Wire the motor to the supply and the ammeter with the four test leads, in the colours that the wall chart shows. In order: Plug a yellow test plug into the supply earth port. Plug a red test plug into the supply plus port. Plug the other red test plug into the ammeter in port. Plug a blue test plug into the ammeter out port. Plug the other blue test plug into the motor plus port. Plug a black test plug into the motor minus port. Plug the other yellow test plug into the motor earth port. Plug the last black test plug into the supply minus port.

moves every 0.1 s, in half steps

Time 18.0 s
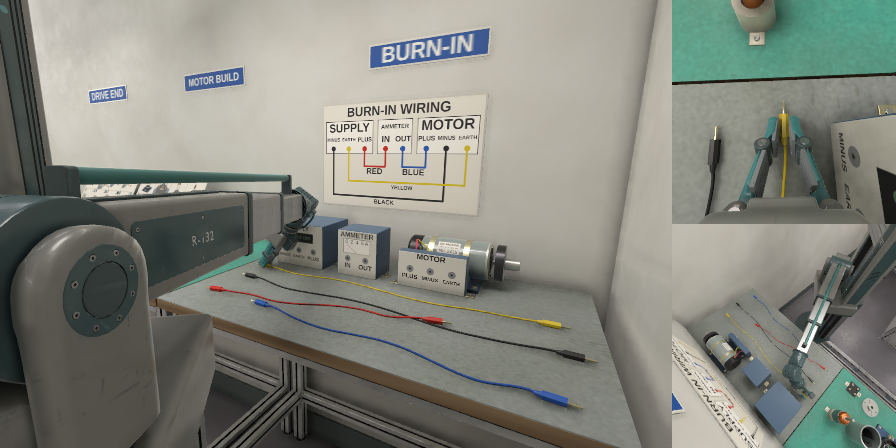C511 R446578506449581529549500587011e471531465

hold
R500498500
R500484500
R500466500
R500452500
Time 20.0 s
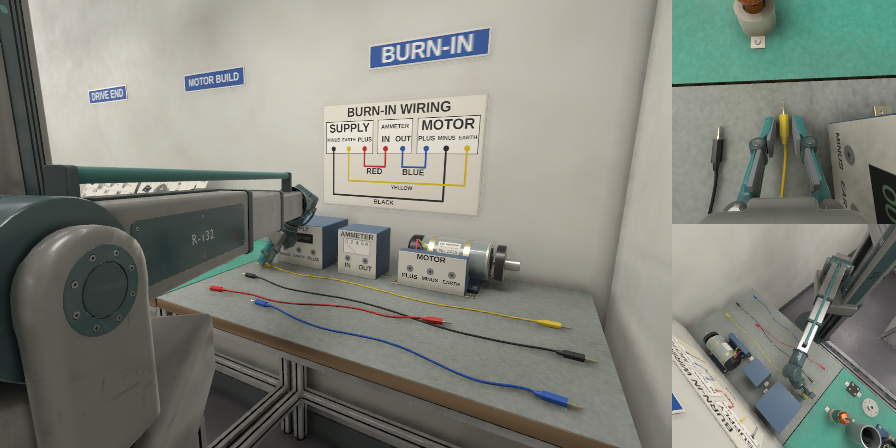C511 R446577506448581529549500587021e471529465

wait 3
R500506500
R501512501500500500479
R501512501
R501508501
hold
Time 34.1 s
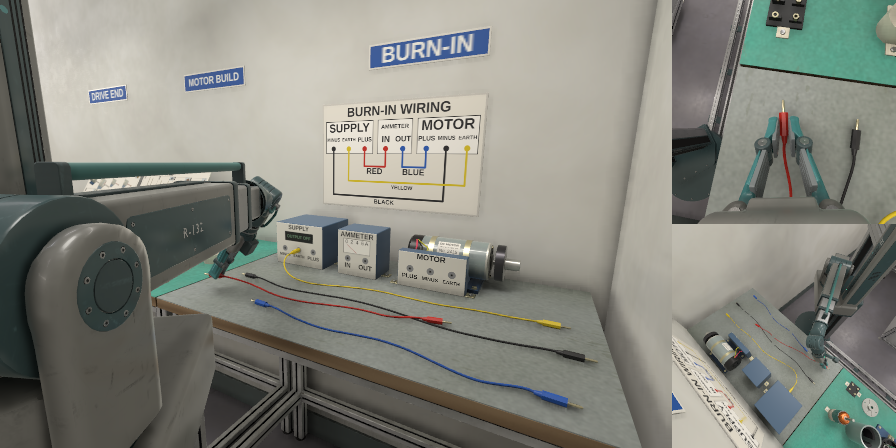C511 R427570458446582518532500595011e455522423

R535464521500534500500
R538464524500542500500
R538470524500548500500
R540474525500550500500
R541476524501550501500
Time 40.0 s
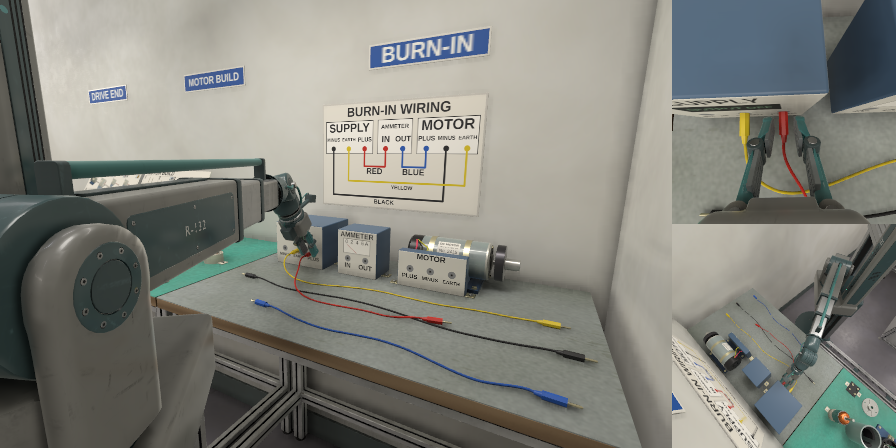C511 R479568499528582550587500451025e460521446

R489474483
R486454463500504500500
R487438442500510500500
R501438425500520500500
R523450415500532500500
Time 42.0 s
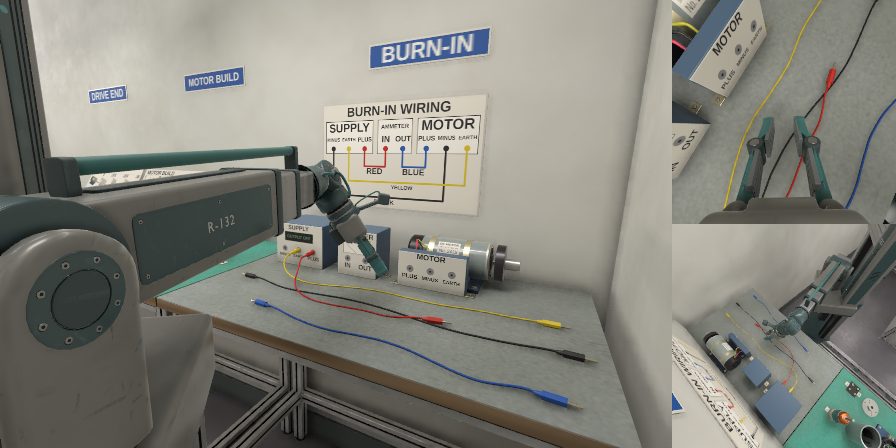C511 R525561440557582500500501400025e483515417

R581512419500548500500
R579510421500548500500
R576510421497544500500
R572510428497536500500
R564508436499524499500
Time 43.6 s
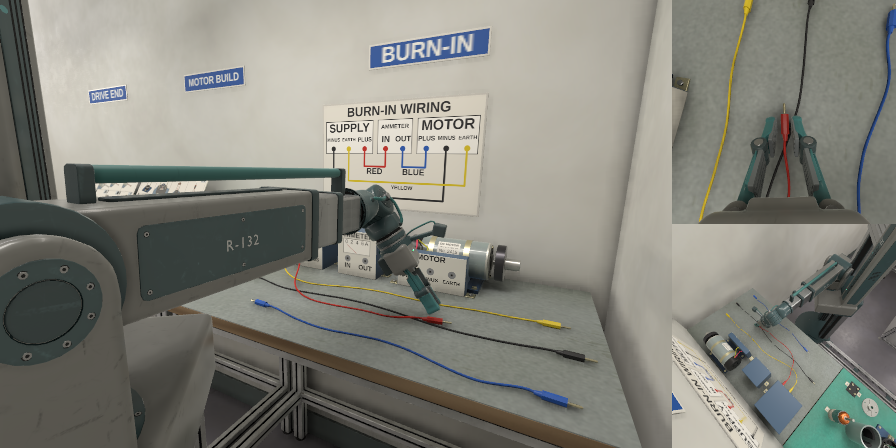C511 R548574419554582483470500405018e505526407

R503528503
R504514510
R506506517
R506502523
R507500524
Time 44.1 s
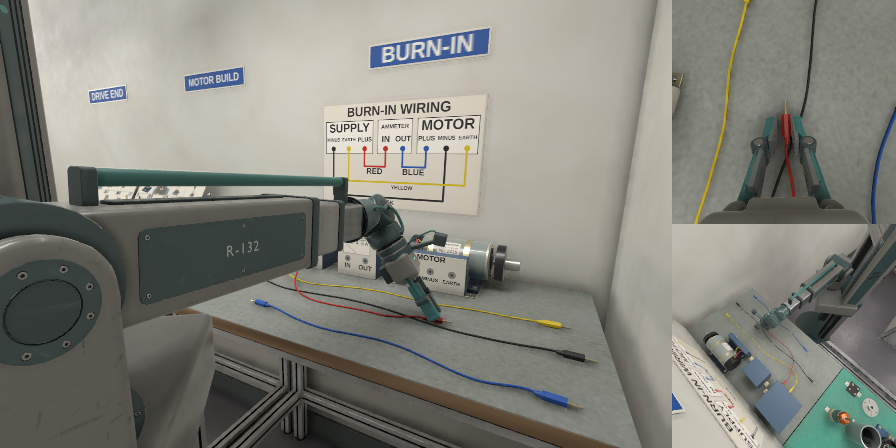C511 R549577421554583483470500405018e505529409

R507500521
R506500514
hold
R500500503
hold
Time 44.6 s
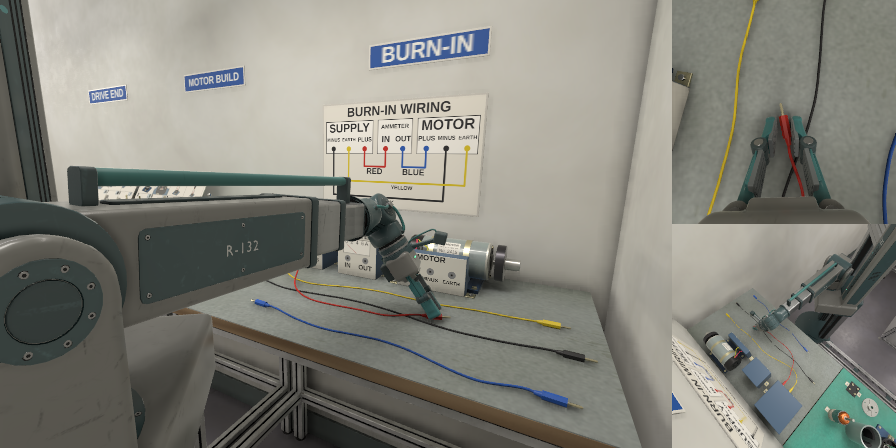C511 R550577424554583483470500405018e506529412

hold
hold
hold
R500504500
R499508501500500500482
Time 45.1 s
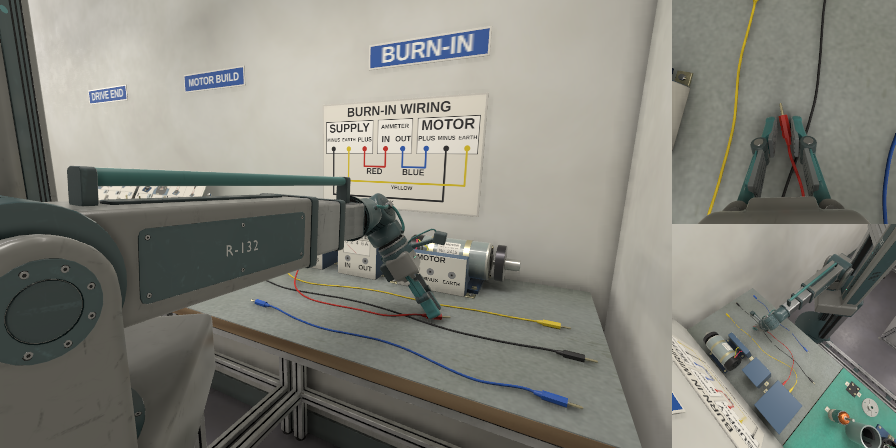C511 R550577424554583483470500405018e506529412

R499508501
hold
R500502500
hold
hold
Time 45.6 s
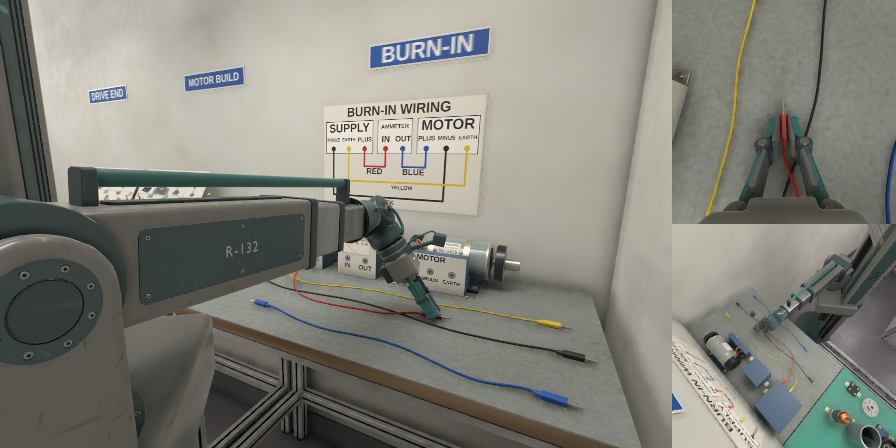C511 R549578424554582483470500405011e506529412

R500498500
R500486500
R500470500
R500454500
R500450500
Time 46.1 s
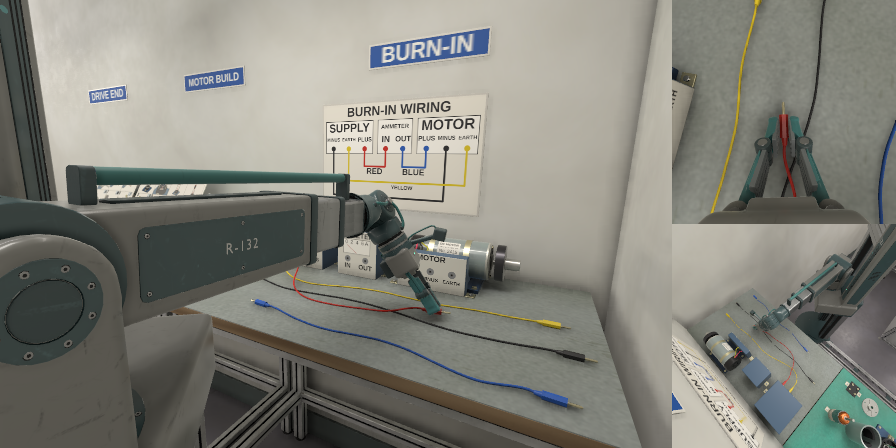C511 R549575424554583483470500405011e506526412

R501462499
hold
hold
R500498500
hold
hold
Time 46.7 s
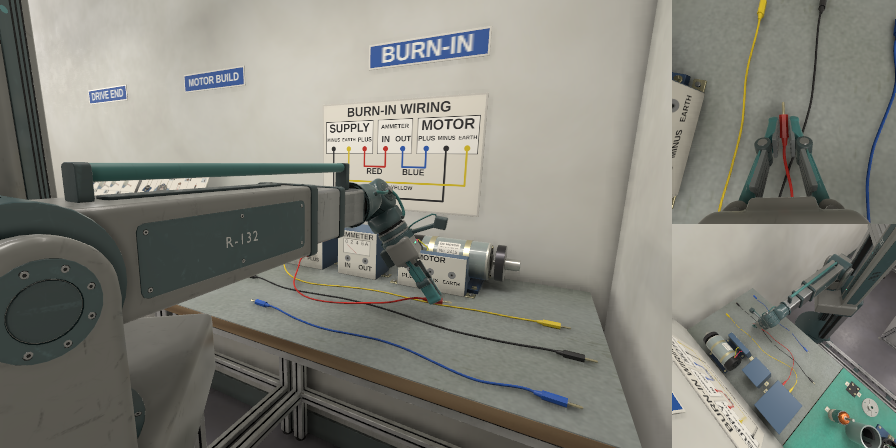C511 R549570424554583483470500405011e506522412

R486486511500494500500
R472472525500488500500
R458460540500474500500
R450458547500464500500
R448464549500456500500
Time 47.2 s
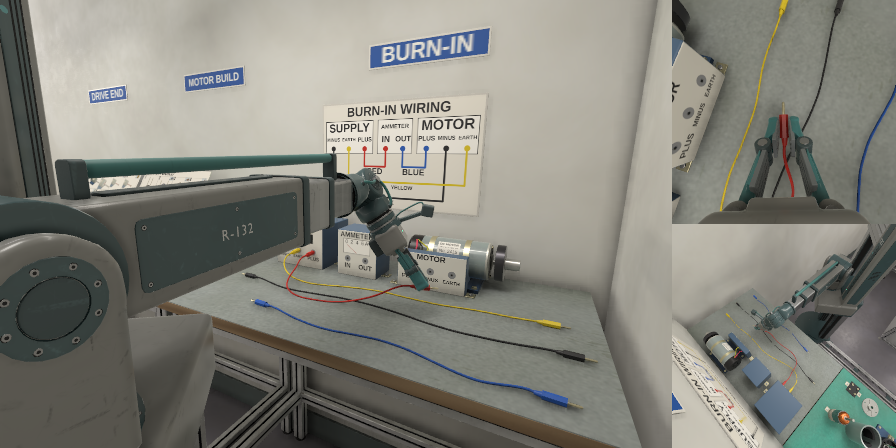C511 R543564430556583491484500401011e501518413

R445468552501452499500
R442476555500452500500
R441482557500450500500
R439488558500450500500
R438494557500450500500
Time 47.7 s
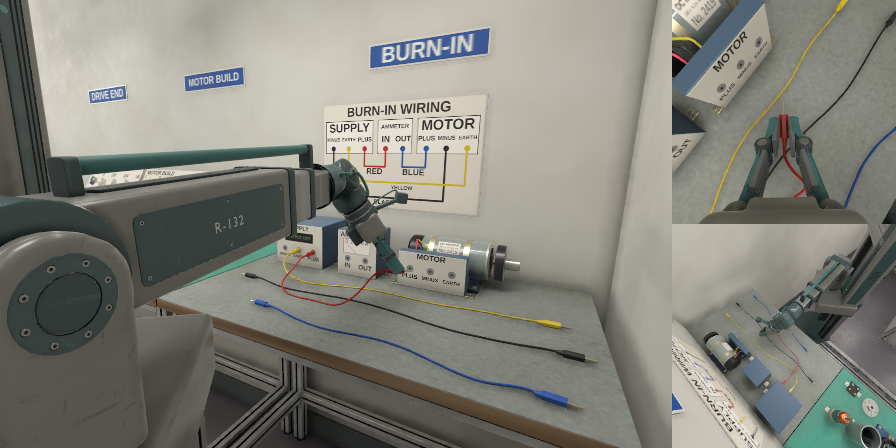C511 R531560441556582510518500402011e490514412

R436496558500452500500
R438500557501452501500
R436500558501452501500
R438500557501452501500
R436500558500450500500
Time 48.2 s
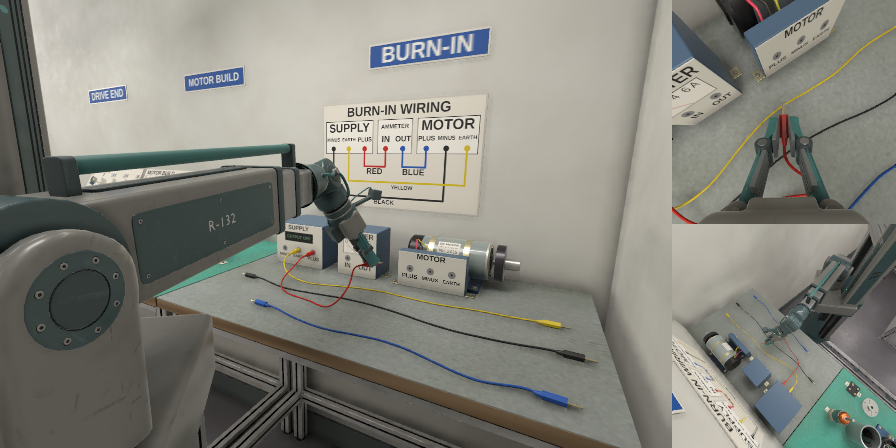C511 R518559452549582528550500413011e482514413

R436500558500450500500
R438500557500450500500
R438500557501452501500
R439504558501452501500
R443508562501452501500
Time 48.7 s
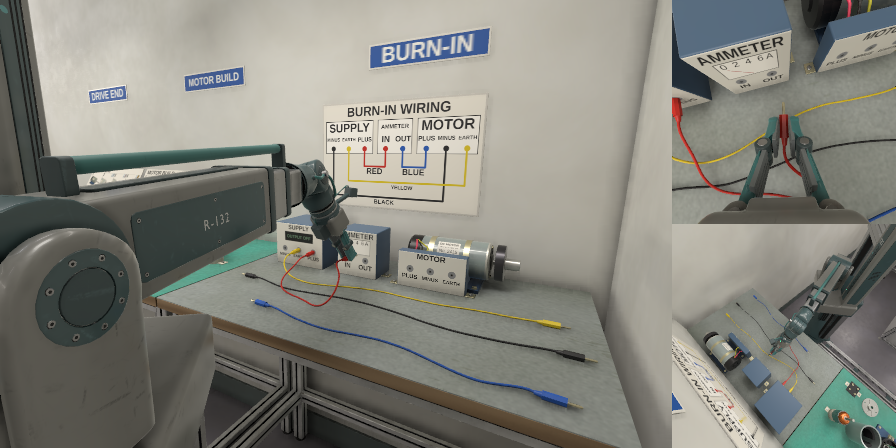C511 R505560464537583543576500435011e477514415

R452522568500458500500
R465534572500466500500
R484542564500478500500
R499542549
R506528528
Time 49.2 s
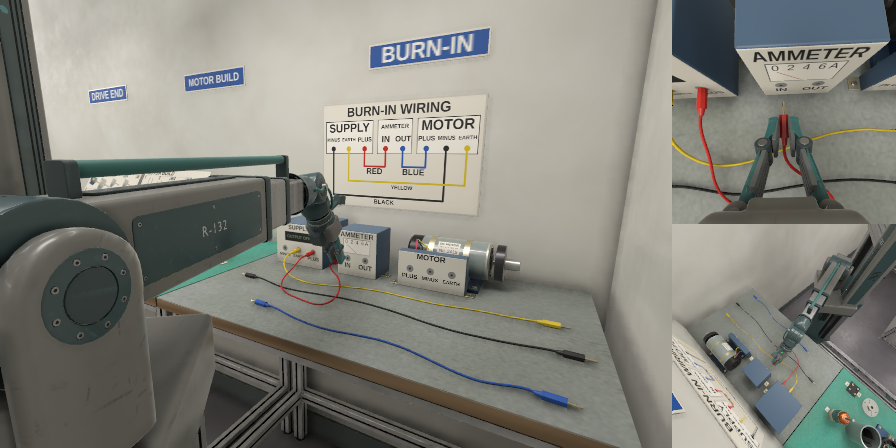C511 R500566476528582549587500451011e477519424

R504514513
hold
hold
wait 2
R503500506
R504500513
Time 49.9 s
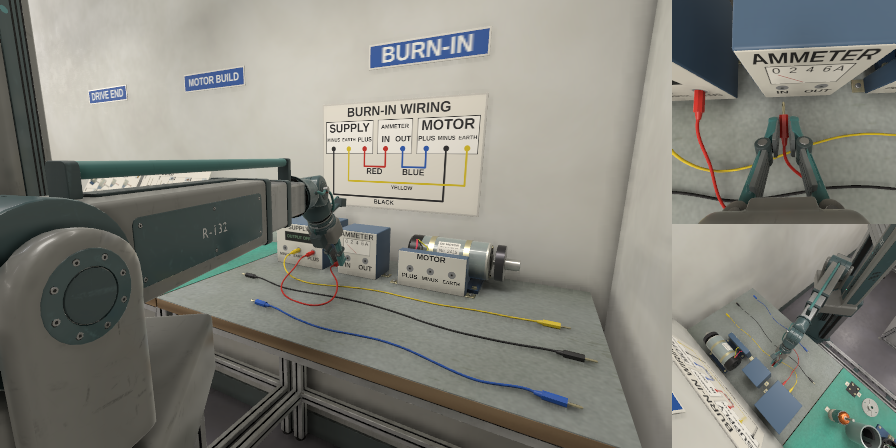C511 R500567477528582549587500451011e478520425

R508500520
R511498523
R514498525
R517500528
R518500530
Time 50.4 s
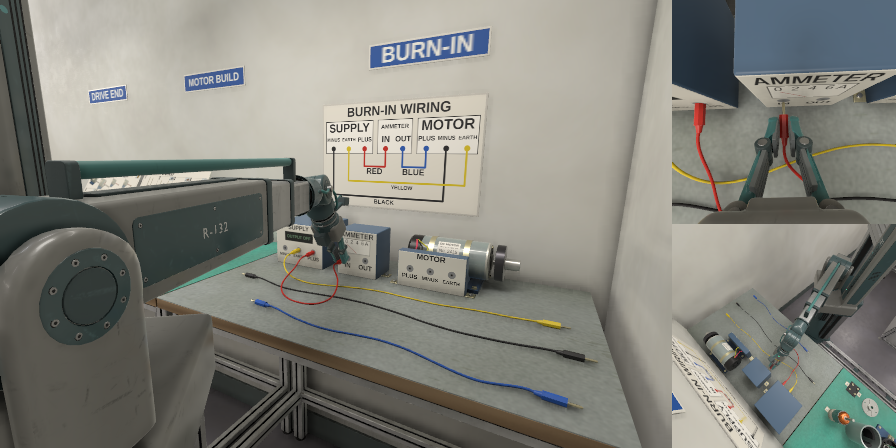C511 R502567482528583549587500451011e480520430

R518500530
R517500528
R517500528
R513500524
R511500523504500499500
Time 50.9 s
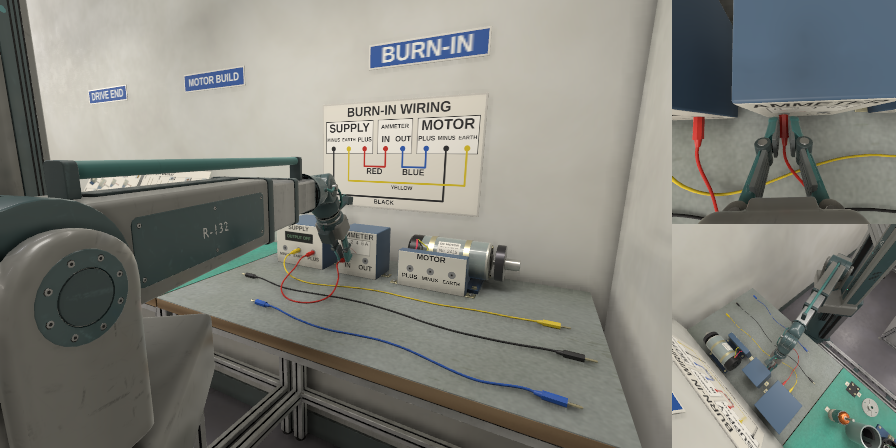C511 R505567486527583548587500451011e482520434

hold
hold
hold
R504500507
R500500500
R499500499
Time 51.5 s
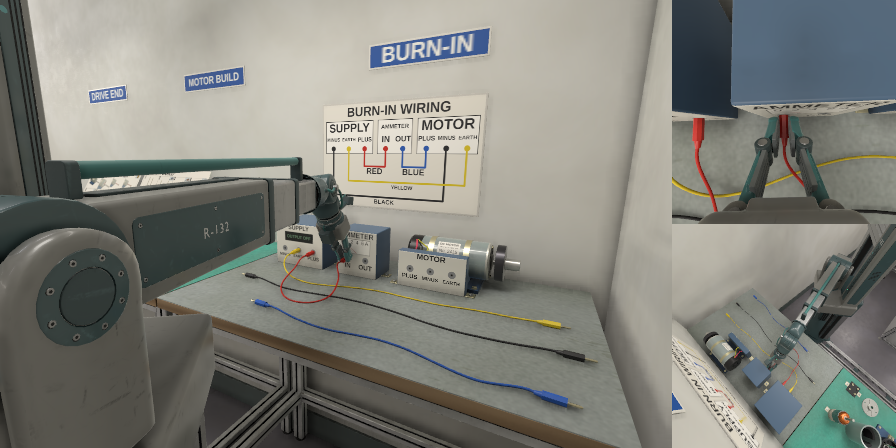C511 R505567486527583549587500451011e482520434

hold
hold
R499498499501500499514
hold
hold
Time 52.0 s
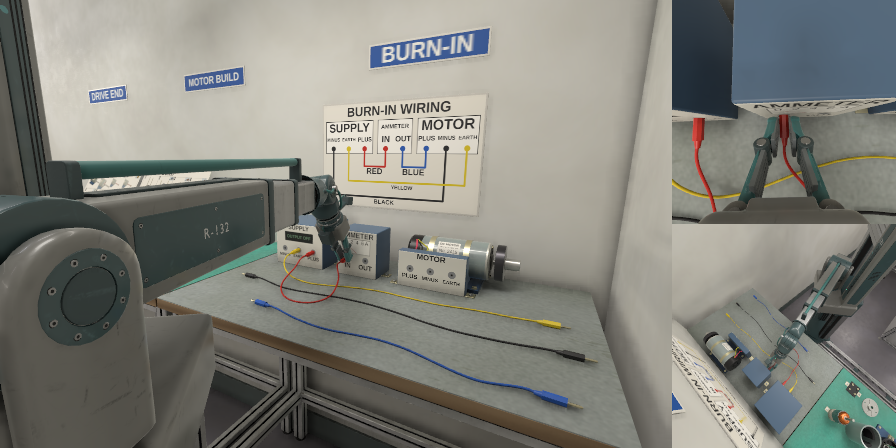C511 R505567485528582550587500451017e482520433

hold
hold
hold
R496490493
R489474480
R479456465500492500500
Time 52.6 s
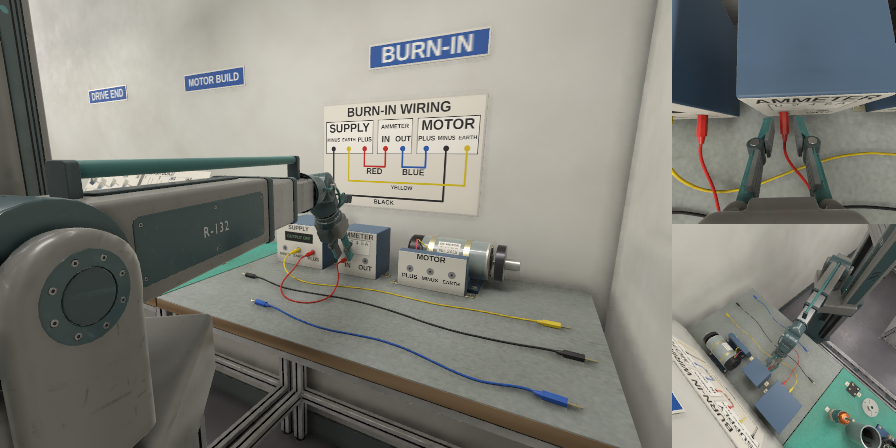C511 R504565484528582550587500451025e481519432

R469446452500480500500
R463448446499466501500
R460458446499456501500
R458472449500452500500
R456484450500450500500
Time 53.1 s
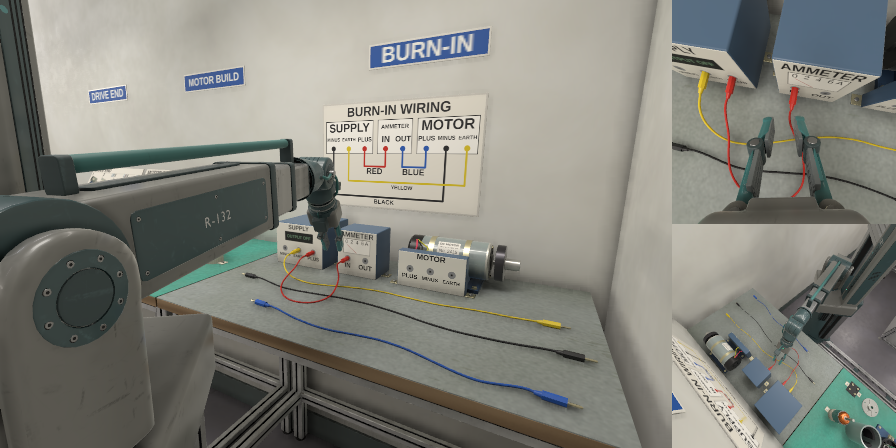C511 R496556473514583555597500475025e480511420

R455494449500448500500
R455500449500448500500
R453506450500448500500
R453510450500448500500
R453512450500448500500
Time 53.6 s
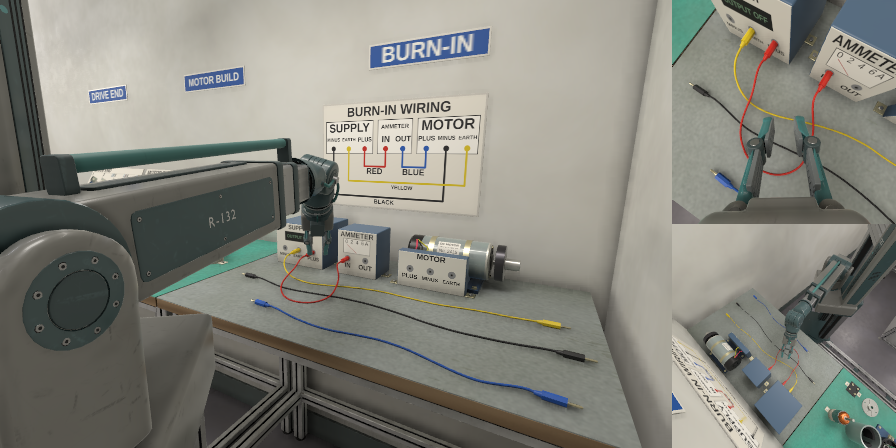C511 R487557463494583556599500511025e481511408

R452512449499448501500
R452512449499448501500
R453512450499448501500
R455514449500448500500
R455514449500448500500
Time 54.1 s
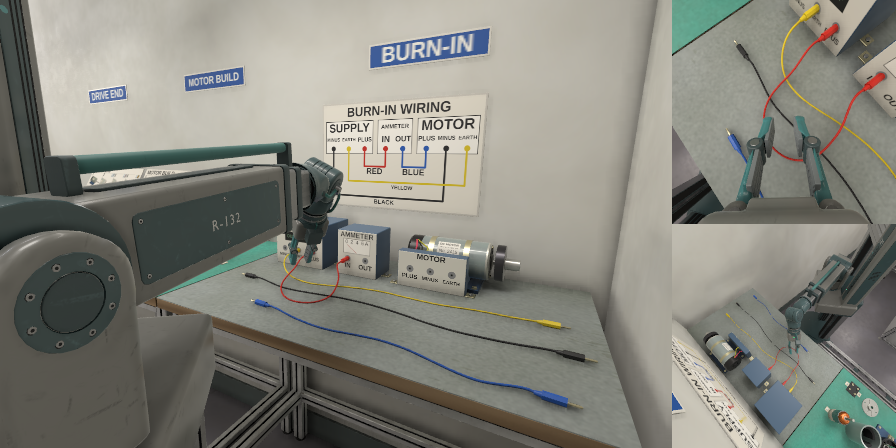C511 R478559452475583550589500545025e483513401

R453514448500448500500
R452512449500448500500
R452512449500448500500
R453512448500448500500
R453512448499454501500
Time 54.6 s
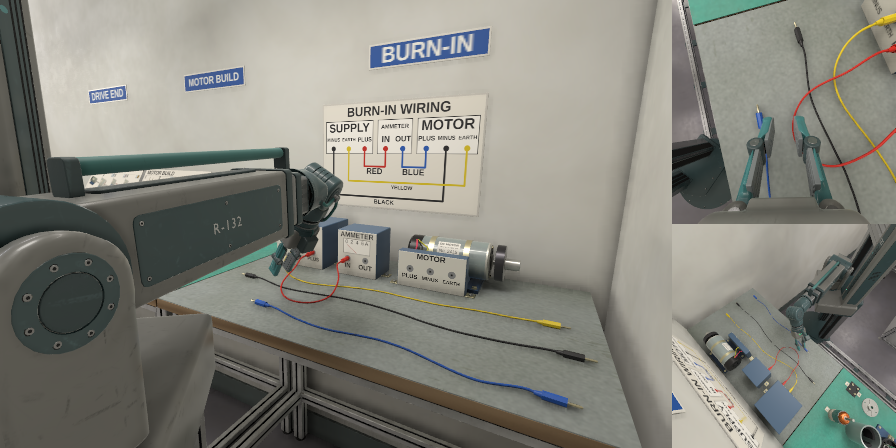C511 R468562442459583538567499574025e482516397

R455512446499462501500
R462510456499474501500
R475506472499484499500
hold
hold
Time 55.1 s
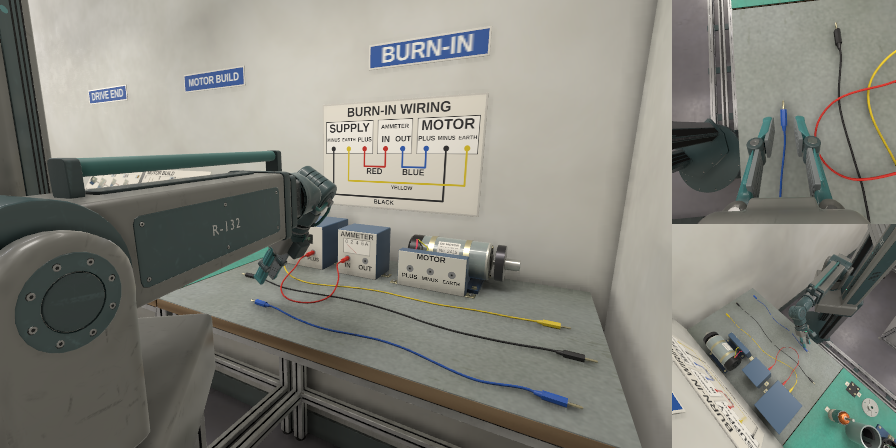C511 R462563435454583530555500584025e479517394

hold
hold
R497516503
R492532506
R487548510
R486556508
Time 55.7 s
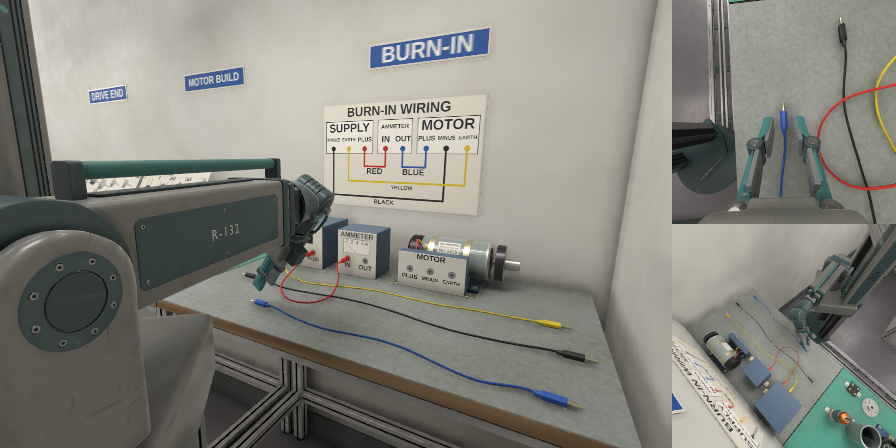C511 R461569436454583530555500584025e478520395

R490556507
R493552504
R497542503
R499532501
R500520500
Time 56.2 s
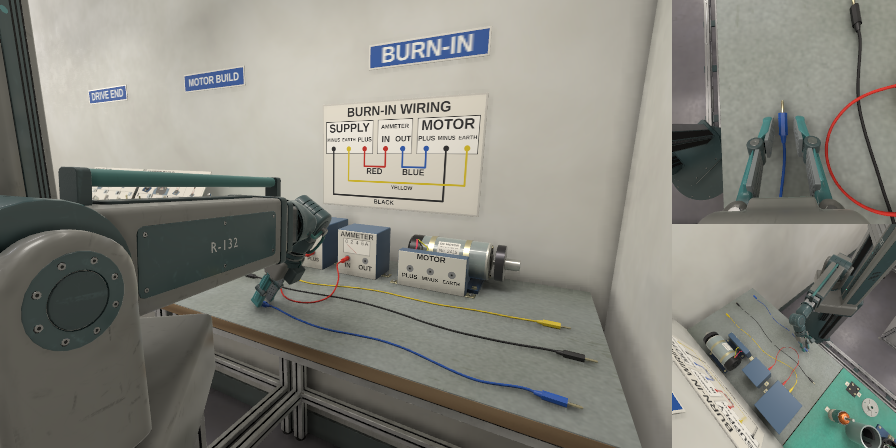C511 R460578437454583530555500584025e477528396

hold
hold
R500500500500500500475
hold
hold
hold
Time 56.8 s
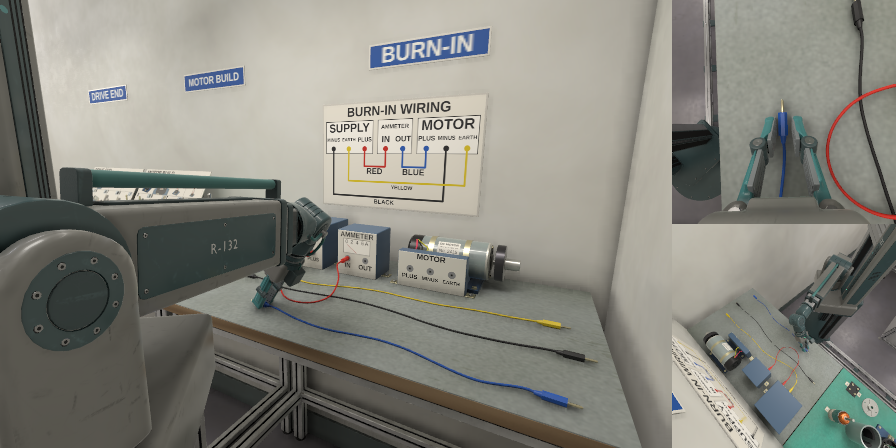C511 R460579437454583530555500584015e477529396

hold
hold
R500498500
R500486500
R500470500
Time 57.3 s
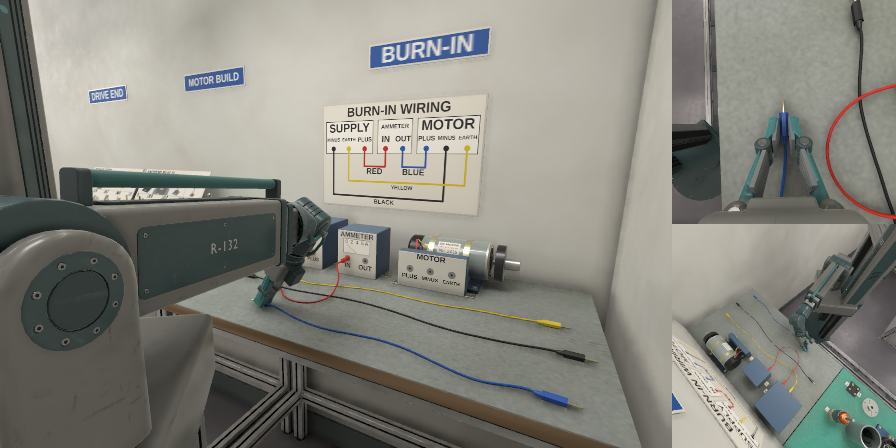C511 R460578437454583530555500584011e477528396

R499454499
R500448500
R500460500
hold
hold
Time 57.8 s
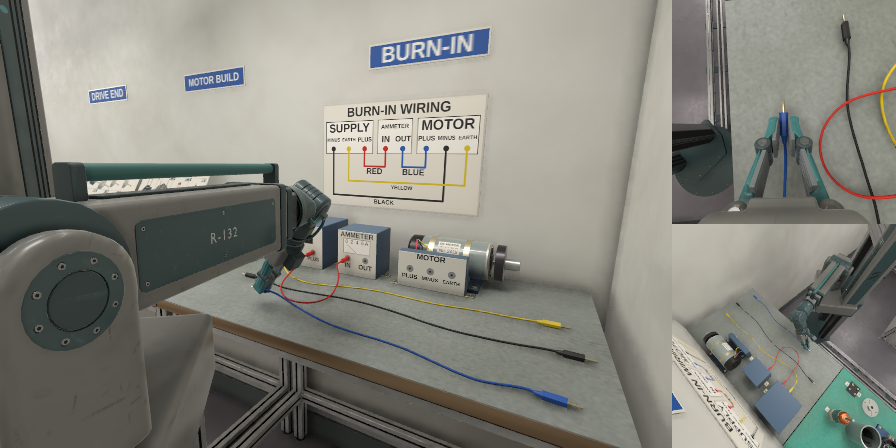C511 R460570437454583530555500584011e477522396

hold
hold
R514484508500508500500
R530470518500518500500
R542460525500532500500
R548460528500542500500
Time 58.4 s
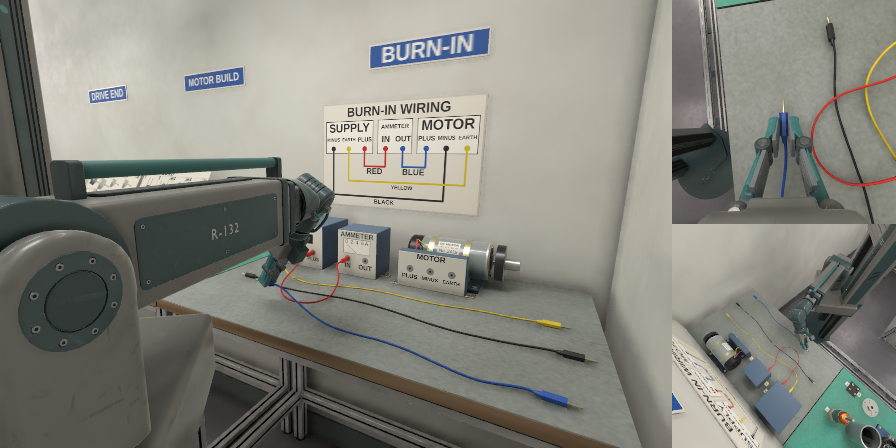C511 R463566439456583534561500579011e479519396

R551466528501548501500
R554470531501550501500
R557478531500552500500
R558482533500552500500
R558488533501552499500
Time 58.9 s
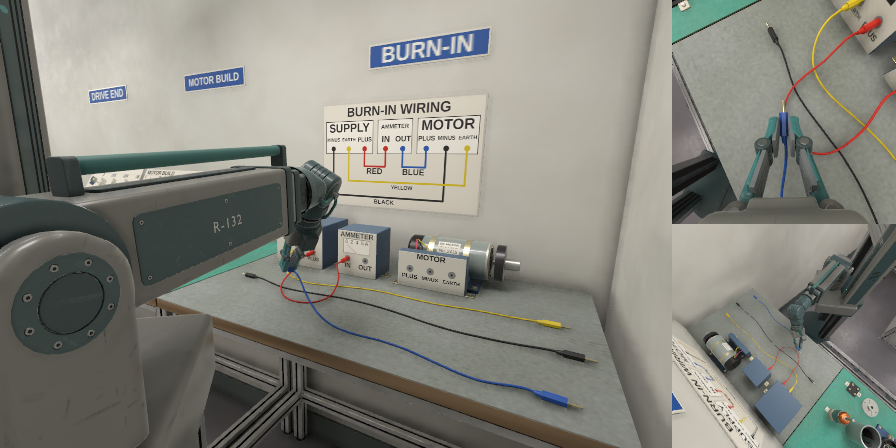C511 R474560445470583547585501553011e482514396

R559492534501552499500
R559496534501552499500
R561498533500552500500
R561500533500552500500
R561500533500552500500
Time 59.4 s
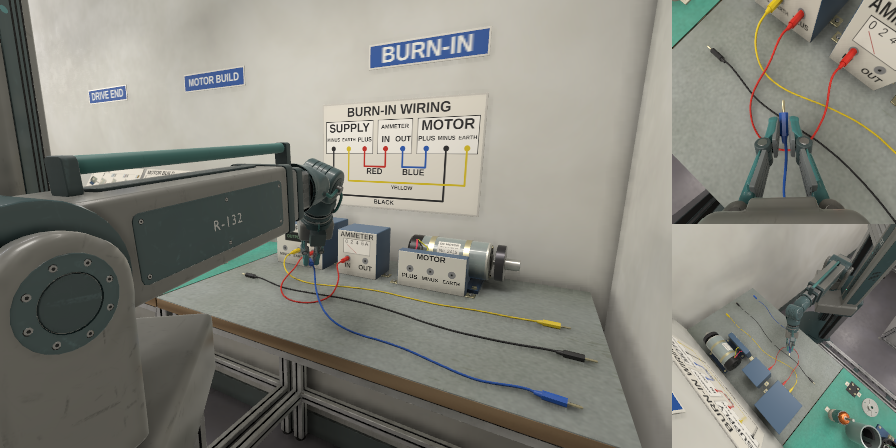C511 R486559452489583555598501520011e483514398

R561500533500552500500
R561500533500552500500
R561500533500552500500
R558502533499552499500
R557506534500552497500
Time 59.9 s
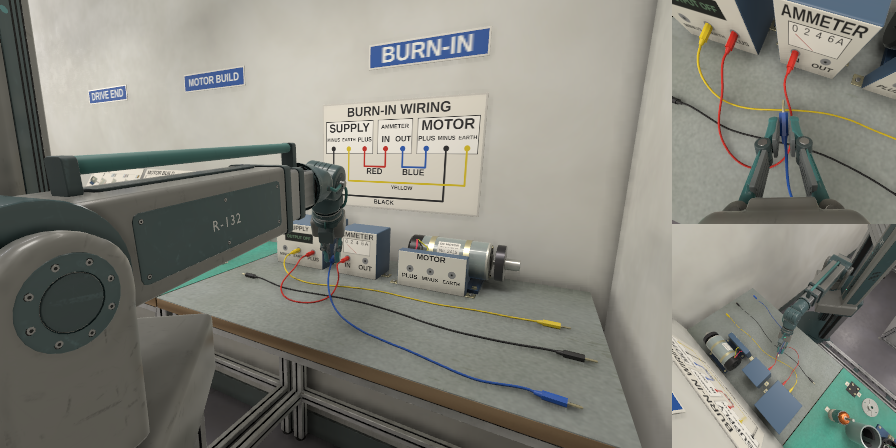C511 R498559459509583555599501483011e484514405

R555510535500552497500
R558520541501548499500
R557530545500542500500
R548538545500528500500
R535540541
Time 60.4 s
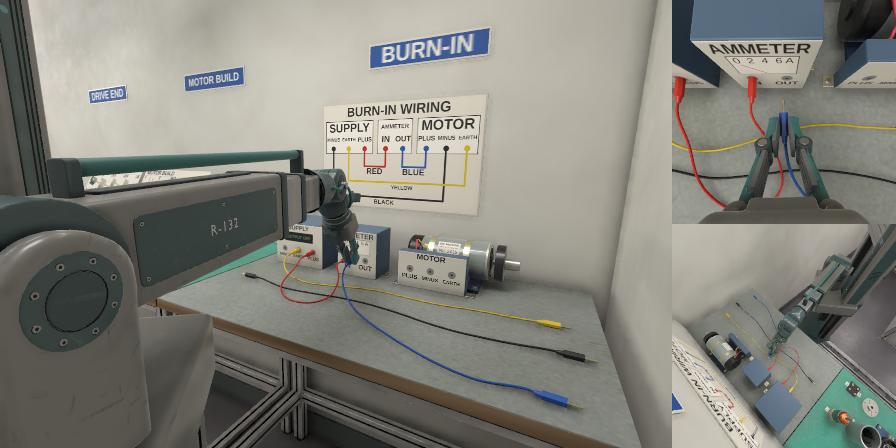C511 R509564467526583549588500453011e486517416

R521528527
R510516513500502500500
hold
hold
R500500500
hold
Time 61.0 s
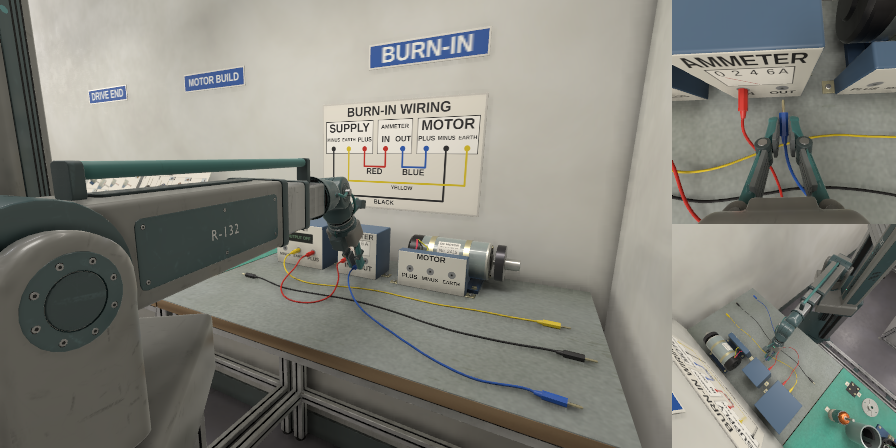C511 R512568471527583549587500451011e488520420

R501500504
R503498508
R506498514
R510498518
R513500524
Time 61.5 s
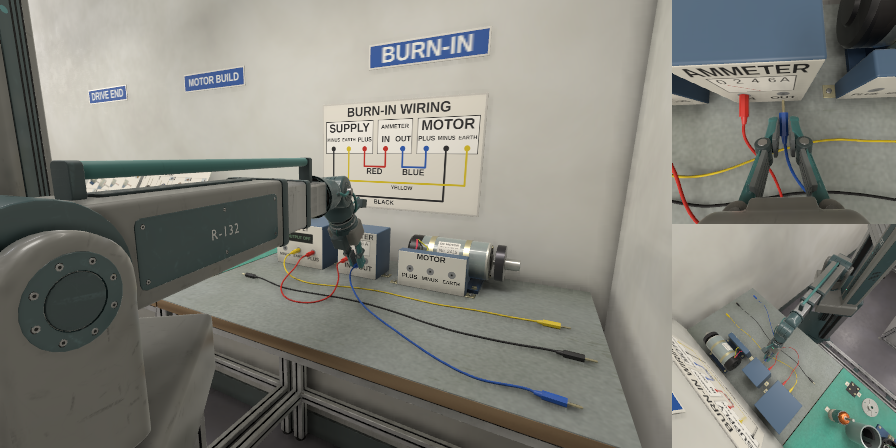C511 R513567473527583549587500451011e488520422

R516500527
R517500528
R517500528
R517500528
R517500531
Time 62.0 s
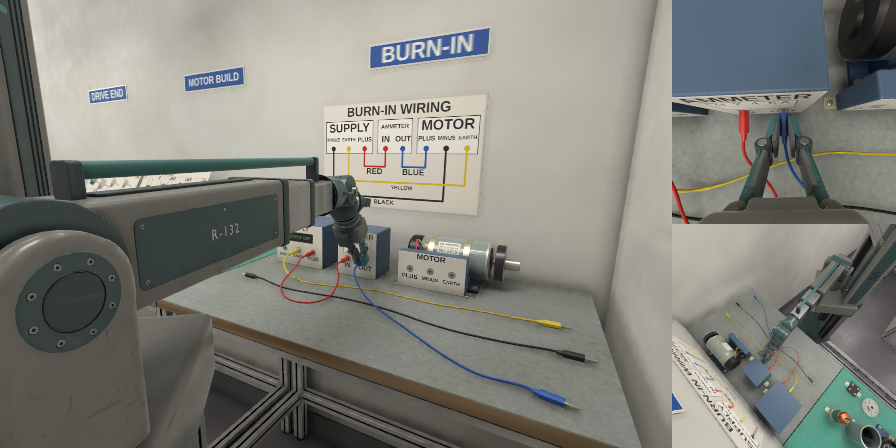C511 R516567477527584548587500451011e491520427

R516500527
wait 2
R510500518
R508500517
R504500510
R500500500
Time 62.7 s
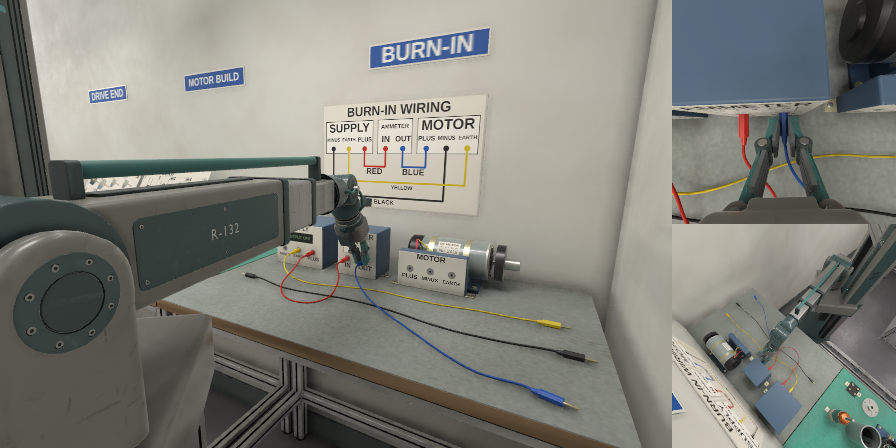C511 R516567478526584547587500451011e492520429

hold
R499500499
hold
hold
R500498500500500500514
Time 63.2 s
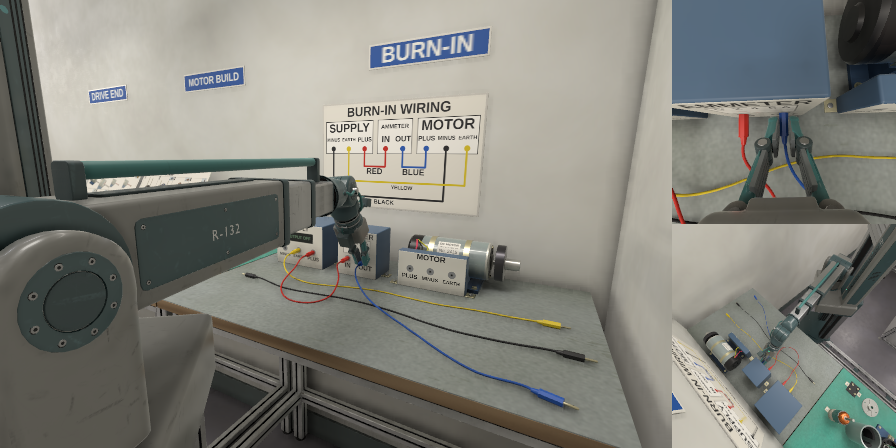C511 R516568478527583548587500451011e492520428

hold
hold
R499500499
hold
hold
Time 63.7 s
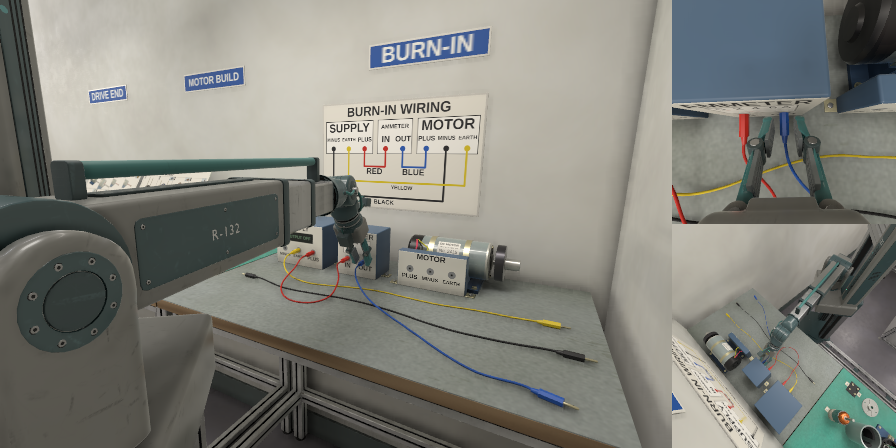C511 R516567478527583548587500451025e492520428

R496490493
R489472480
R483450458500504500500
R483434432500510500500
R496436411501522499500
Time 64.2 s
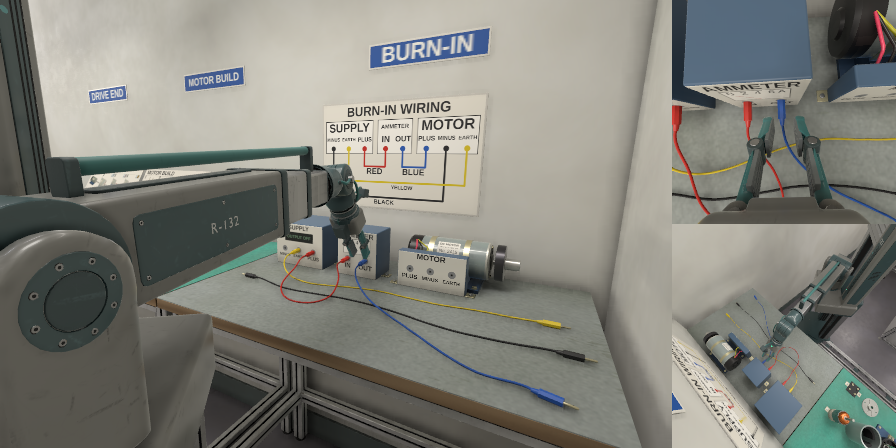C511 R514560471528583547586500449025e489515422

R517454395500534500500
R537474390500544500500
R552492388500550500500
R559504390500552500500
R564508388500552500500
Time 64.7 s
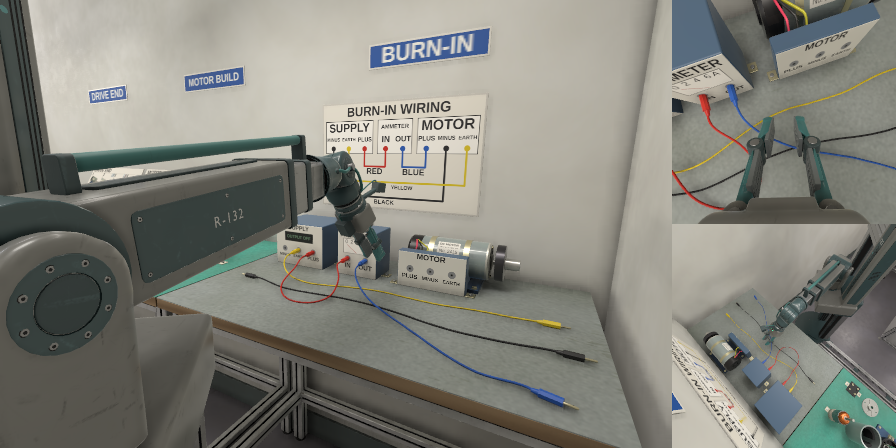C511 R522556449542583537566501425025e488510407

R564510388499552499500
R564510388499552499500
R562510390499552499500
R564510388499552499500
R562510390500552500500
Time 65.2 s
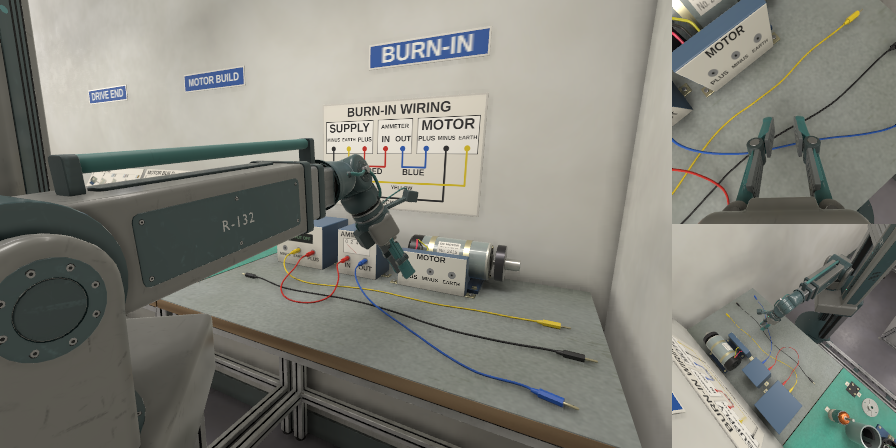C511 R536558427552583520535500406025e493512395

R562510387500552500500
R562510390499552499500
R561510388499550499500
R562510390499550499500
R562510387499552499500
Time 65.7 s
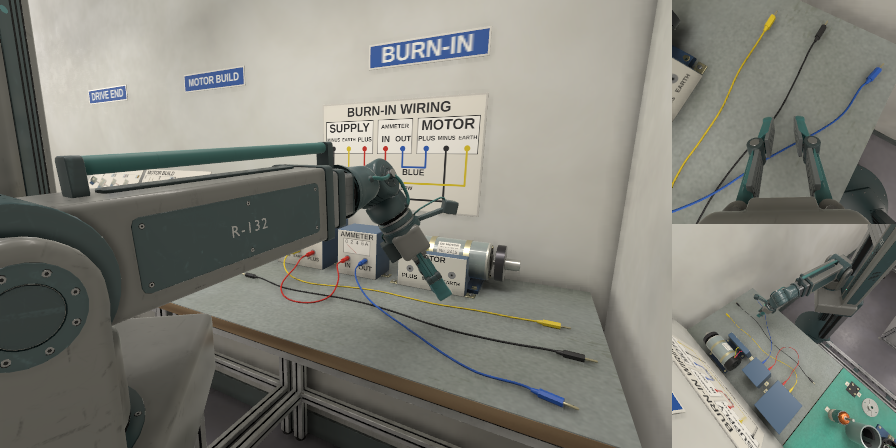C511 R549560404556583500500500400025e501514385

R561510388500552500500
R561510388499552499500
R559510390500552500500
R561510388499552499500
R559510390500550500500
